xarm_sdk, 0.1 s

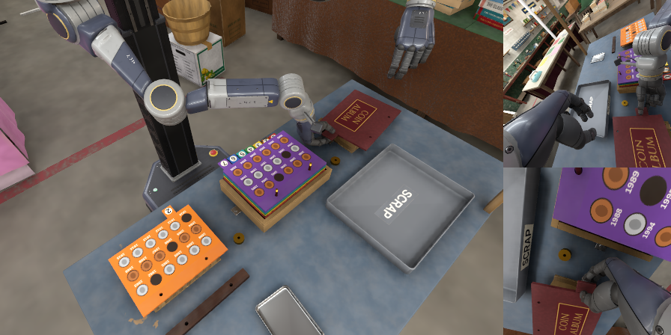R 570 225 44, 29 86 -41, -15 -39 -91, 7, tips 15 40 123, 23 61 126, 6 62 125, -10 43 56, -22 42 51. L 648 317 262, 0 0 -100, -57 82 0, 19, tips 15 -30 124, 23 -64 126, 6 -64 125, -10 -40 66, -22 -39 60. Base. Camera 926 -382 727, -48 40 -79, 66 75 -2
right.set_servo_cartesian([570.2, 225.0, 44.2, -114.4, 1.0, -19.0])
right.set_gripper_position(62)
right.move_thumb(15.2, 39.6, 123.0)
right.move_index(23.1, 61.2, 125.7)
right.move_middle(6.0, 62.1, 125.5)
right.move_ring(-10.0, 42.5, 56.2)
right.move_little(-21.8, 41.5, 51.1)
left.set_servo_cartesian([648.2, 316.7, 262.3, 179.9, 0.2, -145.0])
left.set_gripper_position(168)
left.move_thumb(14.9, -29.8, 124.3)
left.move_index(23.3, -63.7, 125.6)
left.move_middle(6.4, -63.8, 125.1)
left.move_ring(-10.1, -40.1, 66.0)
left.move_little(-21.7, -39.0, 59.9)
base.move(0.0, 0.0, 0.0)

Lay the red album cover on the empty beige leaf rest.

right.set_servo_cartesian([567.2, 221.4, 39.8, -119.9, 0.3, -19.1])
right.set_gripper_position(183)
right.move_thumb(15.4, 30.7, 124.0)
right.move_index(23.1, 66.2, 124.7)
right.move_middle(5.2, 67.2, 125.6)
right.move_ring(-10.0, 40.5, 62.2)
right.move_little(-20.8, 39.5, 56.1)
left.set_servo_cartesian([648.0, 316.5, 262.5, 179.8, 0.2, -145.0])
left.set_gripper_position(167)
left.move_thumb(15.1, -30.2, 124.5)
left.move_index(23.3, -63.9, 125.7)
left.move_middle(6.4, -64.3, 125.7)
left.move_little(-21.3, -38.6, 59.8)
